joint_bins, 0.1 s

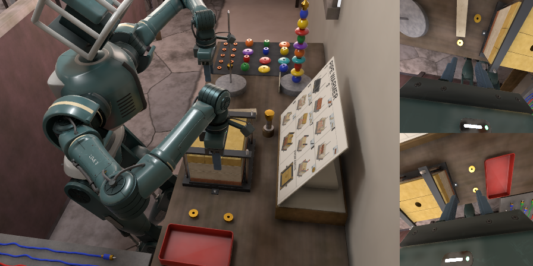R joints 97 46 -79 106 -81 104 -118, 433 -193 226, 1 0 -100, 0 -100 0, 43. L joints 119 60 -99 128 -69 93 -112, 335 218 225, 1 0 -100, 0 -100 0, 41. Torso joints 366. Base. Camera 572 -861 955, -20 71 -68, 98 19 -9

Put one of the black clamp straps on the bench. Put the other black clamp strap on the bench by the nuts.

129 120 128 134 131 126 142 100 125 112 130 120 129 124 136 100 128 128 128 128
